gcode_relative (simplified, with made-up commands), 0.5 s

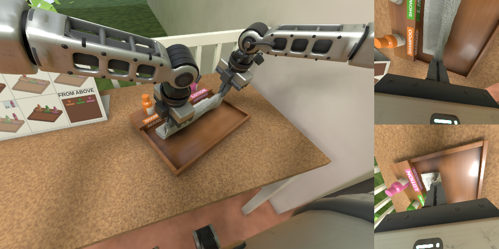R 514 -304 103, 27 10 -96, -89 -35 -29, 4. L 426 -78 104, 27 10 -96, -89 -34 -29, 4. Base. Head -19 48. Camera 115 -26 436, 64 -22 -74, -33 -95 0

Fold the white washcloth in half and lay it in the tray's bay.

T1 G91 G1 X-44.2 Y-17.1 Z-54.1 A5.2 B-12.6 C-0.8 S4.4
T2 G91 G1 X-44.3 Y-17.4 Z-54.8 A5.0 B-12.6 C-0.3 S4.2
